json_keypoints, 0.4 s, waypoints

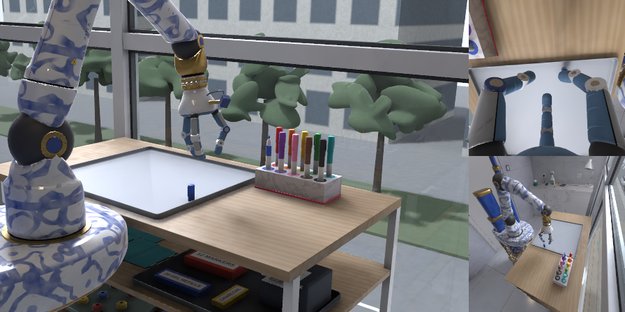R 466 18 895, 6 -17 -98, -89 44 -13, 43, tips 0 -29 146, 26 15 146, -25 15 146. Base. Camera -383 -937 1222, 68 69 -25, 71 -70 2
{"arm": {"points": [458.6, 38.1, 1013.3, 494.0, 3.8, 899.5, 438.1, 31.2, 891.2], "thumb": [0.0, -29.5, 146.3], "index": [25.7, 14.6, 146.2], "middle": [-25.1, 14.7, 146.2]}, "base": [0.0, 0.0, 0.000]}

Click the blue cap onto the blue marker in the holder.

{"arm": {"points": [421.9, 16.5, 974.7, 449.6, -0.6, 855.0, 396.5, 32.6, 854.4], "thumb": [0.0, -29.1, 146.2], "index": [25.9, 14.7, 146.2], "middle": [-25.1, 15.3, 146.2]}, "base": [0.1, 0.0, 0.000]}
